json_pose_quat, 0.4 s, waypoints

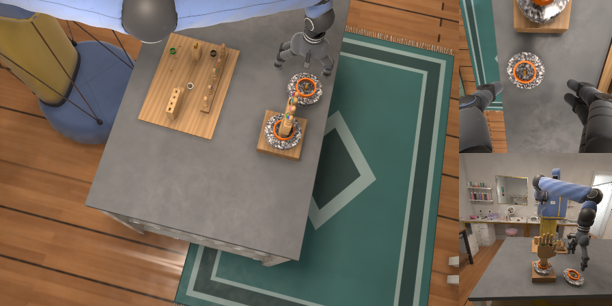R 997 -120 953, 1 0 -100, -100 8 -1, 122, tips 0 -75 177, 15 70 178, -15 69 178. Base. Camera 884 -808 2147, -5 29 -96, 98 20 1
{"arm": {"position": [0.997, -0.120, 0.953], "rotation": [0.003, -0.678, 0.735, -0.006], "gripper": 0.122, "thumb": [0.000, -0.075, 0.177], "index": [0.015, 0.070, 0.178], "middle": [-0.015, 0.069, 0.178]}, "base": [0.000, 0.000, 0.000]}

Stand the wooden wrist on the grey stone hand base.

{"arm": {"position": [0.895, -0.090, 0.994], "rotation": [-0.002, -0.678, 0.735, 0.000], "gripper": 0.092, "thumb": [0.000, -0.063, 0.177], "index": [0.015, 0.050, 0.178], "middle": [-0.015, 0.048, 0.178]}}
